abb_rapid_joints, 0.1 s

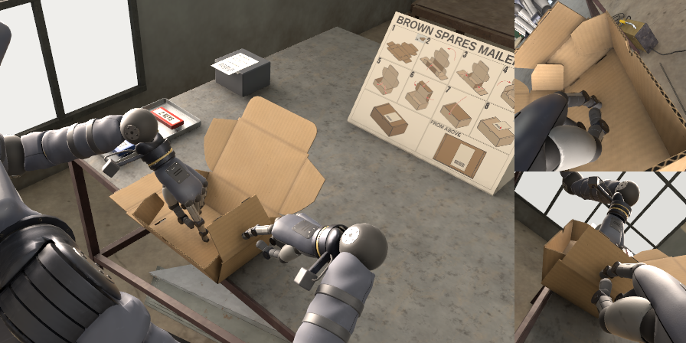R joints 27 34 -12 97 96 -90 -61, 474 -173 787, 0 37 -93, 0 93 37, 0, tips 32 78 94, 29 114 120, 5 40 64, -10 38 58, -22 38 54. L joints 36 33 -44 112 65 -75 -30, 456 64 734, 10 -1 -99, -15 99 -2, 0, tips 32 -78 95, 29 -110 121, 6 -40 64, -10 -37 59, -22 -38 54. Torso joints 547. Base. Camera -80 -682 1565, 56 56 -61, 72 -70 1
T_ROB_R: MoveAbsJ [26.7,34.5,-12.4,97.4,96.0,-90.4,-60.6], vmax, fine, tool0;
T_ROB_R: g_MoveTo 0.0;
T_ROB_R: Set_thumb [32.5,78.2,94.1];
T_ROB_R: Set_index [28.8,113.6,120.1];
T_ROB_R: Set_middle [5.3,39.8,64.2];
T_ROB_R: Set_ring [-10.3,37.5,58.5];
T_ROB_R: Set_little [-21.8,37.8,54.2];
T_ROB_L: MoveAbsJ [35.9,33.5,-44.0,112.3,64.9,-74.9,-29.7], vmax, fine, tool0;
T_ROB_L: g_MoveTo 0.0;
T_ROB_L: Set_thumb [32.2,-77.7,94.7];
T_ROB_L: Set_index [28.7,-110.2,121.2];
T_ROB_L: Set_middle [5.7,-39.9,64.3];
T_ROB_L: Set_ring [-9.6,-37.3,58.7];
T_ROB_L: Set_little [-21.9,-37.9,54.0];
Set_torso [547.3];
Set_base [0.0,0.0,0.0];

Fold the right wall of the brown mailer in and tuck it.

T_ROB_R: MoveAbsJ [28.7,34.6,-13.4,98.9,95.3,-91.0,-57.4], vmax, fine, tool0;
T_ROB_R: Set_thumb [32.5,77.6,94.4];
T_ROB_R: Set_index [28.8,112.9,121.1];
T_ROB_R: Set_middle [5.3,38.9,64.7];
T_ROB_R: Set_ring [-10.4,37.5,58.5];
T_ROB_R: Set_little [-21.4,37.9,54.1];
T_ROB_L: MoveAbsJ [36.4,32.8,-45.3,111.7,63.3,-76.0,-29.0], vmax, fine, tool0;
T_ROB_L: Set_index [28.8,-107.3,122.2];
T_ROB_L: Set_middle [5.7,-40.0,64.2];
T_ROB_L: Set_ring [-9.5,-37.3,59.1];
T_ROB_L: Set_little [-21.7,-38.0,54.0];
